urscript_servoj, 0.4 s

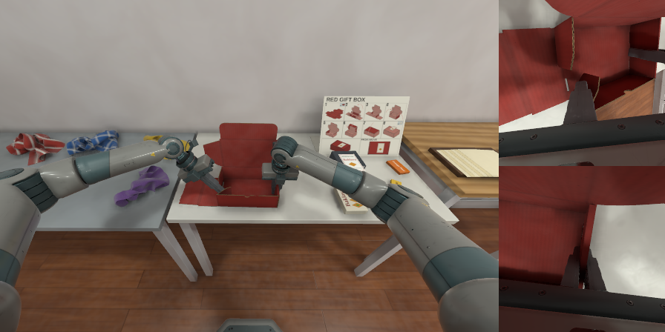R joints 58 25 -66 98 -126 98 -116, 634 -108 818, 16 0 -99, -2 -100 0, 9. L joints 70 44 -83 99 -84 60 -133, 604 119 856, -1 -54 -84, -2 -84 54, 0. Torso joints 706. Base. Head 0 43. Camera 138 2 1435, 72 0 -69, 1 -100 0
servoj([1.0169, 0.4392, -1.1571, 1.7154, -2.2029, 1.7041, -2.0288]) # right
rq_move(237) # right
servoj([1.2209, 0.7630, -1.4438, 1.7209, -1.4587, 1.0481, -2.3255]) # left
rq_move(255) # left
set_torso([0.706])
set_base([0.000, 0.000, 0.0000])
set_head([0.0055, 0.7565])

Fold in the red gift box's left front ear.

servoj([1.0141, 0.4373, -1.1593, 1.7091, -2.1990, 1.7007, -2.0355]) # right
rq_move(254) # right
servoj([1.2373, 0.7405, -1.4885, 1.8063, -1.5308, 1.0158, -2.1981]) # left
set_base([0.000, 0.000, 0.0002])
